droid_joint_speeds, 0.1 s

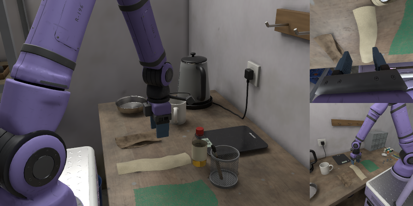R joints -41 27 2 129 -2 24 40, 565 239 117, -1 0 -100, 7 -100 0, 56. Camera 385 -598 576, 18 90 -39, 98 -21 -4

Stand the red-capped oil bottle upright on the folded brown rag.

[0.47, -0.15, 0.02, -0.13, 0.01, 0.26, -0.46, 0.37]
